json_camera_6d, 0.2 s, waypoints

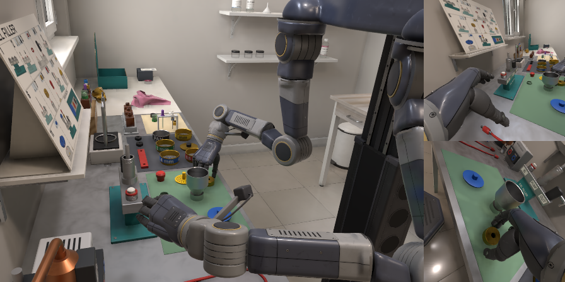R -13 136 1187, -5 91 41, -54 32 -78, 60, tips 15 9 124, 24 84 126, 6 84 126, -10 40 66, -22 39 60. L -81 168 713, -10 40 91, 79 58 -17, 96, tips 15 12 123, 21 -106 124, 4 -106 125, -13 -107 122, -28 -104 102. Base. Camera 619, 5 -91 -40
{"right": {"position": [-0.013, 0.136, 1.187], "rotation": [0.840, 0.259, -0.477, -0.540, 0.320, -0.778], "gripper": 0.060, "thumb": [0.015, 0.009, 0.124], "index": [0.024, 0.084, 0.126], "middle": [0.006, 0.084, 0.126], "ring": [-0.010, 0.040, 0.066], "little": [-0.022, 0.039, 0.060]}, "left": {"position": [-0.081, 0.168, 0.713], "rotation": [0.601, -0.704, 0.378, 0.793, 0.583, -0.174], "gripper": 0.096, "thumb": [0.015, 0.012, 0.123], "index": [0.021, -0.106, 0.124], "middle": [0.004, -0.106, 0.125], "ring": [-0.013, -0.107, 0.122], "little": [-0.028, -0.104, 0.102]}, "base": [0.000, 0.000, 0.000]}

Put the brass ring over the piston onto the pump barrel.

{"right": {"position": [-0.013, 0.136, 1.187], "rotation": [0.840, 0.259, -0.476, -0.540, 0.320, -0.778], "gripper": 0.052, "thumb": [0.015, 0.014, 0.124], "index": [0.024, 0.080, 0.126], "middle": [0.006, 0.080, 0.126], "ring": [-0.010, 0.040, 0.066], "little": [-0.021, 0.039, 0.059]}, "left": {"position": [-0.081, 0.168, 0.714], "rotation": [0.601, -0.705, 0.378, 0.793, 0.583, -0.174], "gripper": 0.096, "thumb": [0.015, 0.012, 0.123], "index": [0.021, -0.106, 0.124], "middle": [0.004, -0.106, 0.125], "ring": [-0.012, -0.107, 0.122], "little": [-0.028, -0.104, 0.102]}, "base": [0.000, 0.000, 0.000]}
